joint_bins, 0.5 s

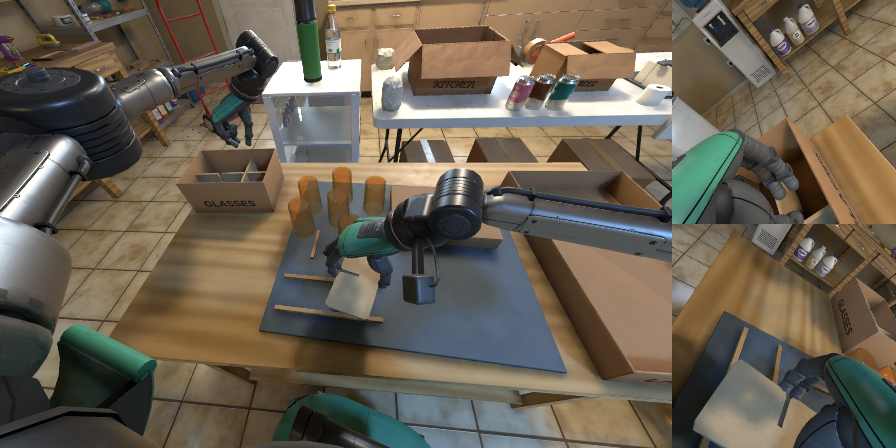R joints 92 31 -94 117 82 -50 -2, 359 84 85, 0 0 -100, 4 100 0, 71, tips 15 4 124, 24 90 125, 6 90 125, -10 42 56, -22 42 51. L joints 105 42 -101 52 62 -101 114, 612 478 148, 2 3 -100, 28 -96 -2, 17, tips 15 -31 125, 24 -63 126, 6 -62 126, -10 -40 66, -22 -39 59. Torso joints 208. Base. Head 20 40. Camera 152 29 473, 60 26 -75, 34 -94 -6

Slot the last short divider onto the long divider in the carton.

138 123 135 134 91 105 227 148 128 128 128 128 128 128 128 128 128 128 128 128 128 128 128 128 128 128 128 128 128 128 46 128 128 128 128 128 128 128 128 128 128 128 128 128 128 128 128 128 128 128 128 128
